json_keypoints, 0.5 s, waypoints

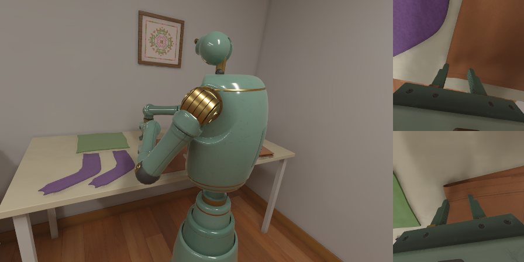R 580 -333 32, 4 -4 -100, -67 -74 0, 45. L 357 19 35, 1 0 -100, -67 -74 -1, 45. Base. Camera -113 843 564, 26 -91 -31, -94 -31 11
{"right": {"points": [574.8, -328.7, 151.4, 601.5, -309.4, 31.6, 558.0, -357.2, 31.6]}, "left": {"points": [356.2, 18.8, 155.3, 335.7, -4.7, 35.0, 379.1, 43.2, 35.7]}, "base": [0.0, 0.0, 0.000]}

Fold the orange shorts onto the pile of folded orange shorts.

{"right": {"points": [576.2, -330.1, 136.2, 602.1, -309.8, 16.3, 558.6, -357.6, 16.3]}, "left": {"points": [355.8, 19.4, 139.9, 335.4, -4.4, 19.7, 378.8, 43.5, 20.2]}, "base": [0.0, -0.1, 0.000]}
